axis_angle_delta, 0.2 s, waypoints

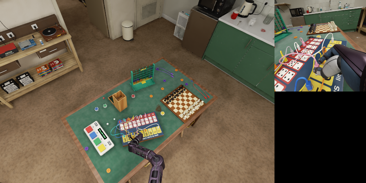R 559 -488 84, 69 -23 -69, -32 -95 0, 2, tips 14 29 104, 15 48 106, 5 38 53, -9 36 47, -18 35 43. Base. Camera 146 -152 1472, 46 -37 -81, -63 -78 0

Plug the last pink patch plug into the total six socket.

position: 0.7 -0.3 -0.5; rotation: 0.38 0.87 -0.30 0.1; gripper: 0.0; thumb: 0.1 1.4 -0.5; index: 0.1 -1.5 -0.6; middle: 0.0 0.0 0.0; ring: 0.0 0.0 0.0; little: 0.1 -0.1 0.0
base: 0.0 0.0 0.0
